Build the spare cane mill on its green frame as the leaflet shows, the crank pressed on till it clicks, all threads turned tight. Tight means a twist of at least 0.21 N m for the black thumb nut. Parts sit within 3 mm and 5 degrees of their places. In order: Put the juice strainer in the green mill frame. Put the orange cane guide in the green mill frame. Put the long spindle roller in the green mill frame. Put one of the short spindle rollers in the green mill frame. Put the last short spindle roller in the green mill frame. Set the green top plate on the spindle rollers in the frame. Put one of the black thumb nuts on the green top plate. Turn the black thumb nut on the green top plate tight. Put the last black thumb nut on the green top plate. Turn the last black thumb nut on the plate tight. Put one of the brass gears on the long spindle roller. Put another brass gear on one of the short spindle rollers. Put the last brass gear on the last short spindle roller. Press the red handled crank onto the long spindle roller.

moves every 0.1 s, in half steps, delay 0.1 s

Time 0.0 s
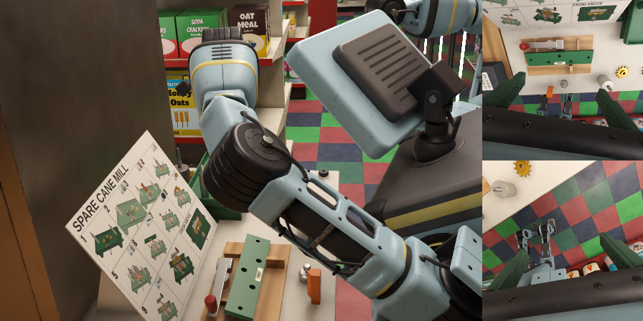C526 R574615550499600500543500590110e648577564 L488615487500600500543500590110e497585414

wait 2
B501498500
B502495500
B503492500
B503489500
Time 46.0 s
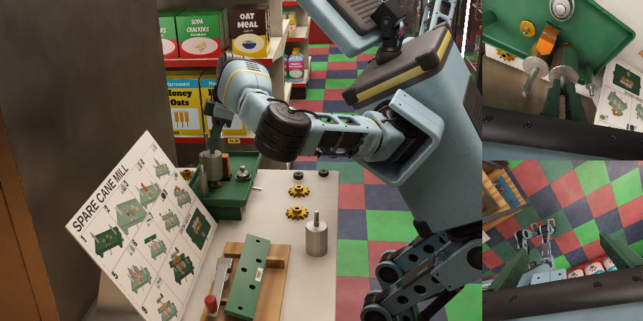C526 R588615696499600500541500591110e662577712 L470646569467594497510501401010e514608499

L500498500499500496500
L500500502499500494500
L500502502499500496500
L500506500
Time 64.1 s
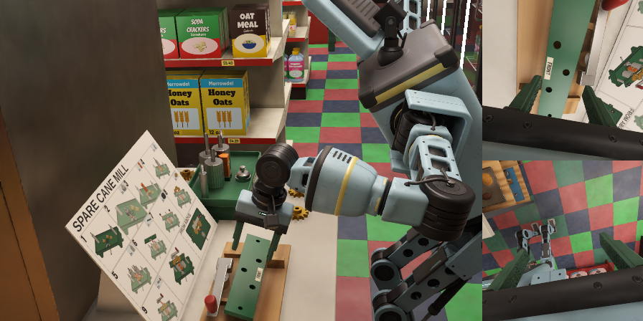C526 R567615692499600500517500599110e634577726 L494671483471596505406471517065e582633460

hold
hold
hold
L496514501
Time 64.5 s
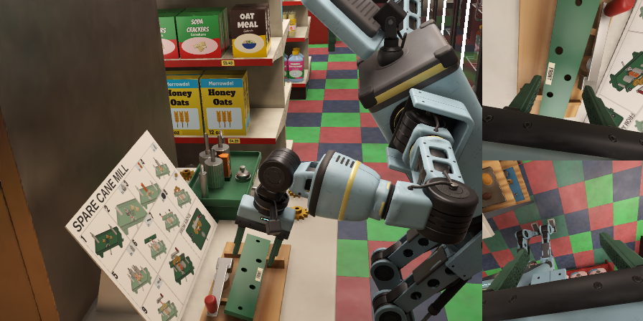C526 R567615692499600500517500599110e634577726 L495672482471595505406470517065e584635460

L494528503500500498500
L492538503502498498500
L492542503502498498500
L492538501
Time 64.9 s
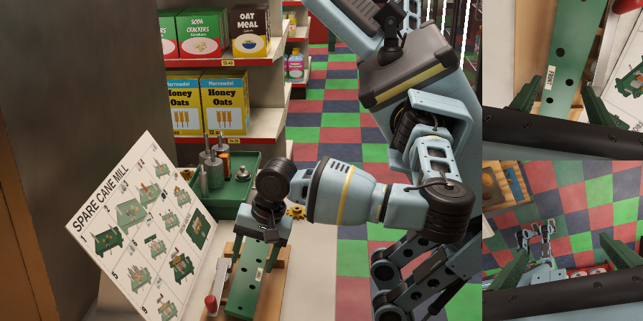C526 R567616692499600500517500599110e634577726 L493679483472596505405472515065e583635460

L492526501
L496514501
hold
hold
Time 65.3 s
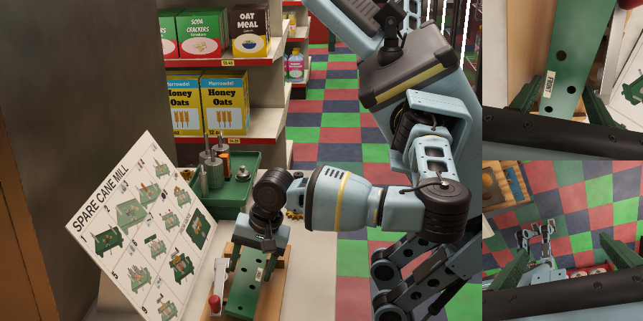C526 R567616692499600500517500599110e634577726 L492683483472596505405472516065e582635460

L500502500500500500460
L500502500500500500460
L500502500500500500460
L500502500500500500490
L500502500500500500490
L500502500500500500490
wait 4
L500482500
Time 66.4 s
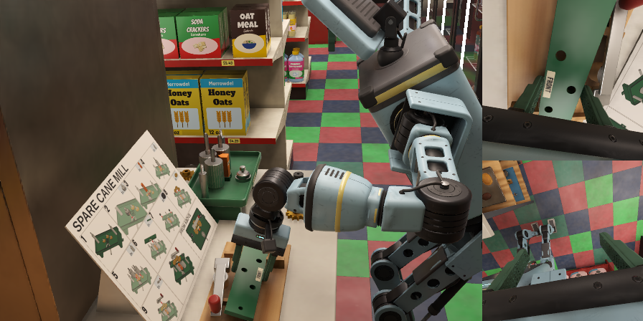C526 R567616692499600500517500599110e634577726 L492683483472596505405472516058e582635460

L501460504
L496444513500500500500
L494440525500500498500
L487440545499500496500
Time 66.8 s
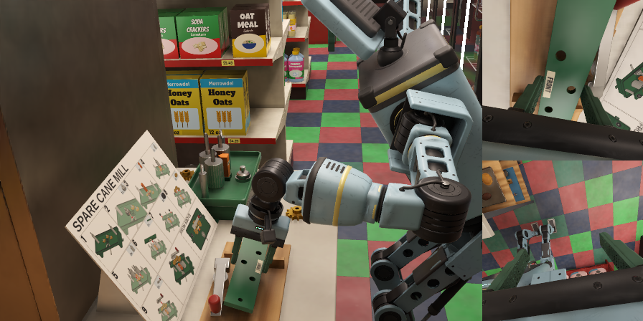C526 R567615692499600500517500599110e634577726 L492675484473596505405473516058e579633461

L482440566499500496500
L478438579499500494500
L479436584499500494500
L478438587499502494500e428464532
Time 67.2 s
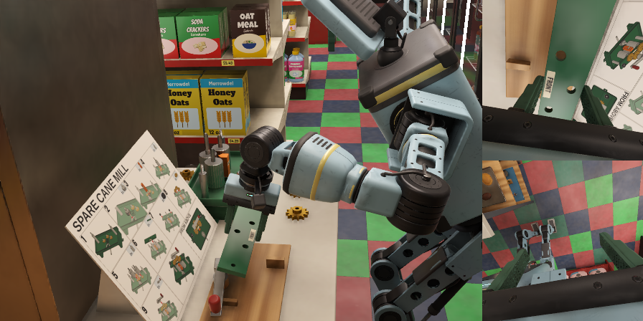C526 R567615692499600500517500599110e634577726 L489664497476597505404476515058e570630463

L478442589499502494500e431458536
L479448593499500492500
L477454595499500492500
L475456595499500492500
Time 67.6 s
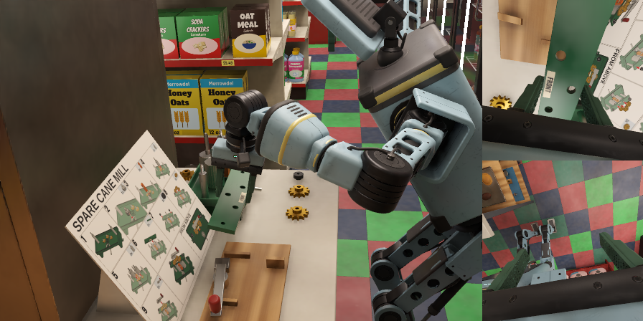C526 R567616692499600500517500599110e634577726 L485652516482598504403482516058e554622471

L477458597499500492500
L477460597499500492500
L477462597499500492500e439462575
L476466599499500492500e445458582
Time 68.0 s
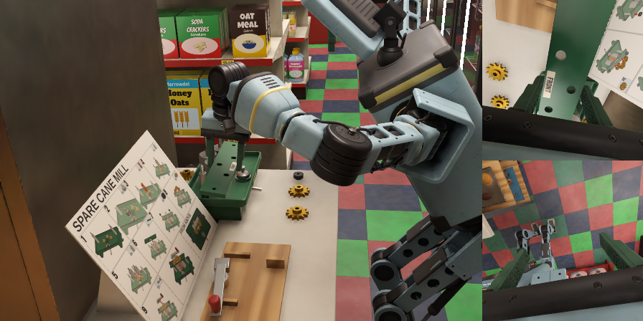C526 R567615692499600500517500599110e634577726 L480643537488599502402488516058e539614485

L476470601497502492500
L476478601497502494500
L476486601499500494500
L475494597499500494500
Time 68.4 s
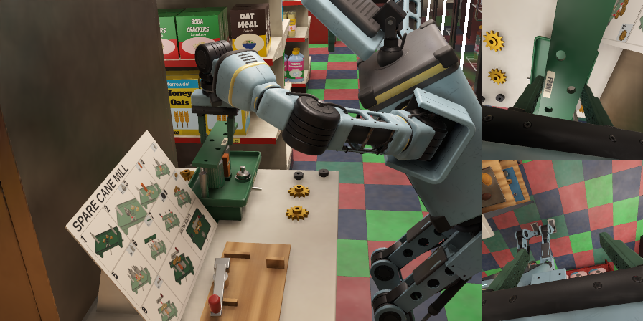C526 R567616692499600500517500599110e634577726 L475637559495600501402495517058e527607505

L477498593499500494500
L483502572499500496500
L489502546500500498500
L495498521
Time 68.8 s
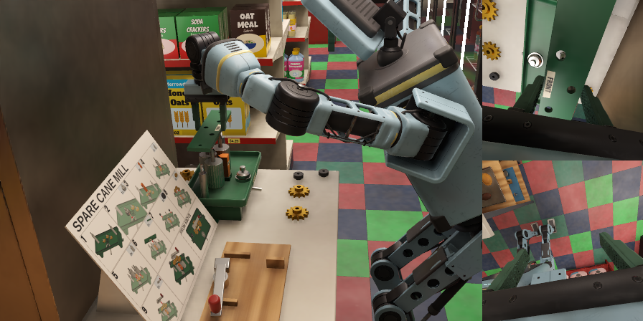C526 R566616692499600500517500599110e634577726 L470637578499600500401499516058e520605524

hold
hold
hold
L500508498
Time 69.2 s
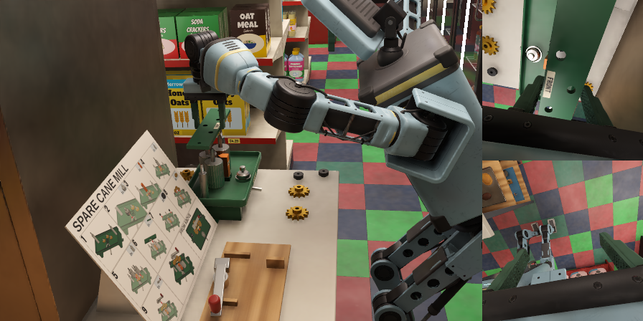C526 R567615692499600500517500599110e634577726 L470637581500600500401500516058e520605527

L500520498
L500524498500498498500
L502524500
L502524500500500500500
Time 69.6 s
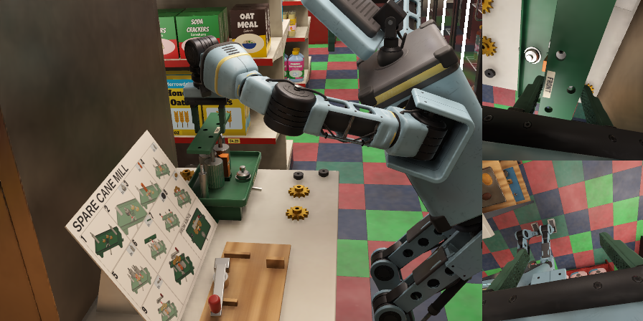C526 R567616692499600500517500599110e634577726 L469640581500600500401500516058e519607526

L500526500
L500526500
L502524500e499504494
L502520500
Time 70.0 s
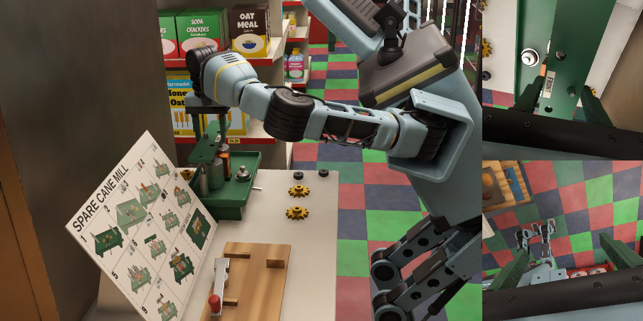C526 R567616692499600500517500599110e634577726 L469647581500600500401500516058e519610524

L500516500
L500510500
hold
hold
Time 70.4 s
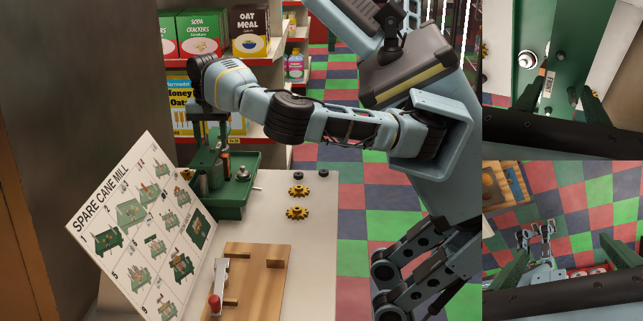C526 R567616692499600500517500599110e634577726 L469651581500600500401500516058e518611523

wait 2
L500498500500500498500
L500502500
L502506500
L502506500
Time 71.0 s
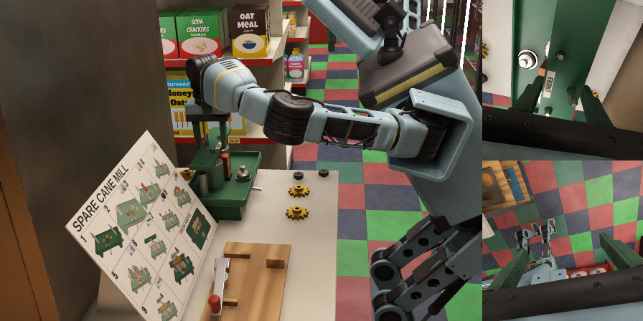C526 R567616692499600500517500599110e634577726 L470651581501600499401501516058e518611524

L500506500
L500508500
L500512500
L500514500
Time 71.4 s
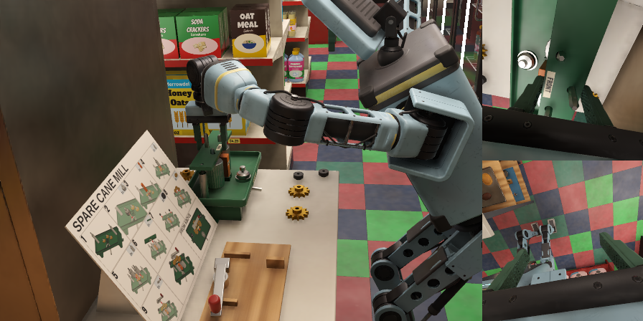C526 R567615692499600500517500599110e634577726 L470652581501600499401501516058e518612524

L500496500
hold
L500496500500500500500
hold
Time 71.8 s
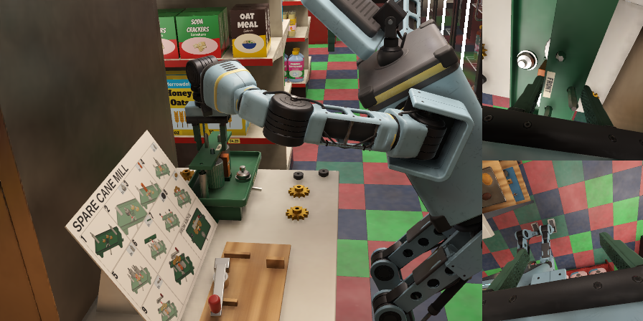C526 R566616692499600500517500599110e634577726 L469653581501600499401501516058e518612523

hold
hold
L500498500504500499500
L498500498510500500500
